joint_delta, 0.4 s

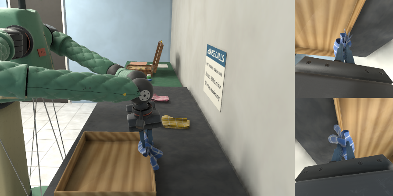R joints 85 78 -94 100 92 -71 -77, 723 -594 994, 12 14 -98, -98 -13 -14, 14. L joints 67 -18 -74 66 53 -79 -6, 714 -516 996, 18 -34 -92, 98 13 14, 7. Torso joints 756. Base. Camera 720 -1458 1431, 0 96 -29, 100 1 2

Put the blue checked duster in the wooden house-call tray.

R484530497523470538551496 L492490488489497528454499 B500500500
